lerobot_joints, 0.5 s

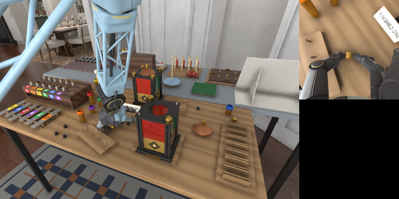R joints 45 43 39 131 28 -3 0, 627 -8 25, 37 31 -88, 69 -73 3, 29, tips 0 -28 176, 30 124 157, 0 24 178, -30 125 157. Torso joints 481. Base. Camera 99 -362 541, 81 25 -53, 27 -96 -4
{"j1.pos": 45.4, "j2.pos": 43.5, "j3.pos": 39.2, "j4.pos": 130.9, "j5.pos": 27.7, "j6.pos": -3.5, "j7.pos": -0.2, "grip.pos": 19, "thumb_x.pos": 0.0, "thumb_y.pos": -27.9, "thumb_z.pos": 175.6, "index_x.pos": 30.3, "index_y.pos": 124.4, "index_z.pos": 157.0, "middle_x.pos": 0.0, "middle_y.pos": 24.4, "middle_z.pos": 177.6, "ring_x.pos": -30.3, "ring_y.pos": 125.0, "ring_z.pos": 156.7, "t1.pos": 480.6, "forward.pos": 0.0, "left.pos": 0.0, "turn_left.pos": 0.0}

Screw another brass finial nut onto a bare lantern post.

{"j1.pos": 45.3, "j2.pos": 43.5, "j3.pos": 39.2, "j4.pos": 130.9, "j5.pos": 27.6, "j6.pos": -3.9, "j7.pos": -0.2, "grip.pos": 4, "thumb_x.pos": 0.0, "thumb_y.pos": -22.2, "thumb_z.pos": 175.7, "index_x.pos": 30.3, "index_y.pos": 124.1, "index_z.pos": 157.7, "middle_x.pos": 0.0, "middle_y.pos": 18.3, "middle_z.pos": 177.6, "ring_x.pos": -30.3, "ring_y.pos": 125.5, "ring_z.pos": 156.1, "t1.pos": 480.5, "forward.pos": 0.1, "left.pos": 0.0, "turn_left.pos": 0.0}
